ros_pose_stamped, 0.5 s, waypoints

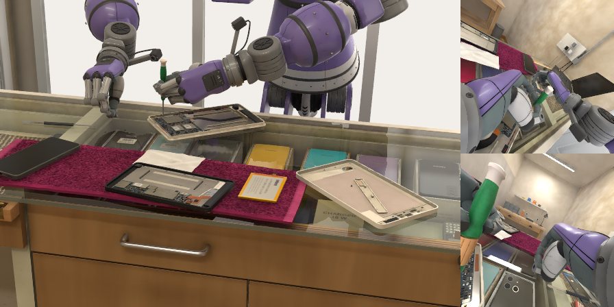R 690 -307 32, 55 16 -82, 83 -5 55, 0, tips 17 40 106, 19 53 108, 7 44 71, -10 41 63. L 590 -232 78, -34 -89 -30, -94 31 15, 2, tips 18 -34 106, 19 -57 108, 6 -45 65, -10 -43 57. Camera 1964 187 538, -90 -18 -39, -20 98 2
right_pose: {position: {x: 0.6898, y: -0.3071, z: 0.0315}, orientation: {x: 0.675, y: 0.675, z: 0.261, w: 0.146}}
right_gripper: {position: 0.0000}
right_thumb: {thumb_x: 0.0172, thumb_y: 0.0404, thumb_z: 0.1058}
right_index: {index_x: 0.0190, index_y: 0.0525, index_z: 0.1076}
right_middle: {middle_x: 0.0067, middle_y: 0.0435, middle_z: 0.0709}
right_ring: {ring_x: -0.0099, ring_y: 0.0410, ring_z: 0.0629}
left_pose: {position: {x: 0.5898, y: -0.2315, z: 0.0781}, orientation: {x: 0.508, y: -0.626, z: 0.296, w: 0.512}}
left_gripper: {position: 0.0020}
left_thumb: {thumb_x: 0.0176, thumb_y: -0.0338, thumb_z: 0.1064}
left_index: {index_x: 0.0188, index_y: -0.0569, index_z: 0.1079}
left_middle: {middle_x: 0.0064, middle_y: -0.0446, middle_z: 0.0649}
left_ring: {ring_x: -0.0098, ring_y: -0.0428, ring_z: 0.0573}

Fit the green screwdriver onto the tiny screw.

right_thumb: {thumb_x: 0.0173, thumb_y: 0.0417, thumb_z: 0.1058}
right_index: {index_x: 0.0190, index_y: 0.0512, index_z: 0.1068}
right_middle: {middle_x: 0.0066, middle_y: 0.0437, middle_z: 0.0711}
right_ring: {ring_x: -0.0099, ring_y: 0.0410, ring_z: 0.0630}
left_pose: {position: {x: 0.5873, y: -0.2278, z: 0.0779}, orientation: {x: 0.508, y: -0.626, z: 0.295, w: 0.512}}
left_gripper: {position: 0.0001}
left_thumb: {thumb_x: 0.0179, thumb_y: -0.0360, thumb_z: 0.1052}
left_index: {index_x: 0.0194, index_y: -0.0529, index_z: 0.1060}
left_middle: {middle_x: 0.0064, middle_y: -0.0446, middle_z: 0.0650}
left_ring: {ring_x: -0.0097, ring_y: -0.0428, ring_z: 0.0574}
